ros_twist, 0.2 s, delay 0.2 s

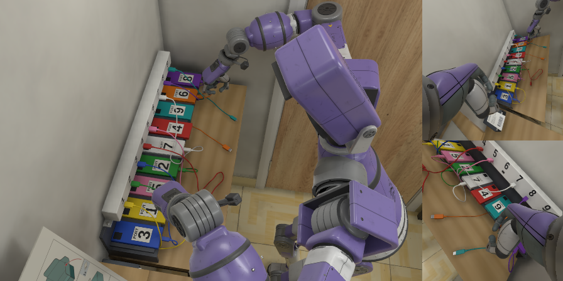R 403 -385 981, -18 -3 -98, 90 39 -17, 4, tips 18 33 107, 18 61 108, 6 44 75, -10 40 66. L 391 234 1265, 0 0 -100, -71 70 0, 5, tips 17 -32 106, 18 -62 108, 6 -43 74, -10 -41 66. Base. Camera 256 595 2078, 10 -57 -82, -98 -17 0

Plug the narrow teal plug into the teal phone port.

right_twist: {linear: {x: -0.025, y: -0.005, z: -0.136}, angular: {x: 0.04, y: 0.01, z: 1.49}}
right_gripper: {position: 0.004}
right_thumb: {thumb_x: 0.000, thumb_y: 0.000, thumb_z: 0.000}
right_index: {index_x: 0.000, index_y: 0.000, index_z: 0.000}
right_middle: {middle_x: 0.000, middle_y: 0.000, middle_z: 0.000}
right_ring: {ring_x: 0.000, ring_y: 0.000, ring_z: 0.000}
left_twist: {linear: {x: 0.000, y: 0.000, z: 0.000}, angular: {x: 0.00, y: 0.00, z: 0.00}}
left_gripper: {position: 0.005}
left_thumb: {thumb_x: 0.000, thumb_y: 0.000, thumb_z: 0.000}
left_index: {index_x: 0.000, index_y: 0.000, index_z: 0.000}
left_middle: {middle_x: 0.000, middle_y: 0.000, middle_z: 0.000}
left_ring: {ring_x: 0.000, ring_y: 0.000, ring_z: 0.000}
cmd_vel: {linear: {x: 0.000, y: 0.000}, angular: {z: 0.00}}
